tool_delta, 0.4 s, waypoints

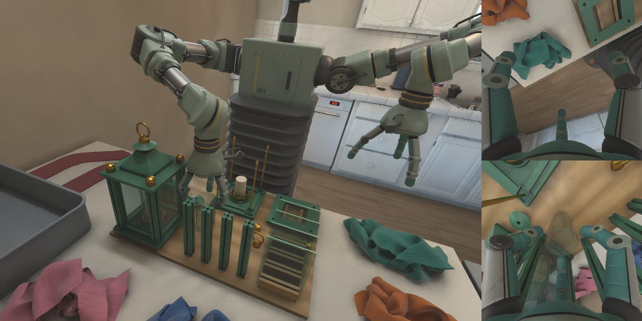R -56 405 492, 0 100 0, -11 0 -99, 66, tips 0 -41 146, 36 21 147, -35 20 146. L 400 268 517, 0 100 0, -93 0 36, 142, tips 0 82 147, 71 -41 147, -71 -41 147. Base. Camera 530, 5 50 87, 100 -9 0

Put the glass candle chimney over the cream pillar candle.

R501500512500500500501t500500500i500500500m499500500 L500500500 B500500500
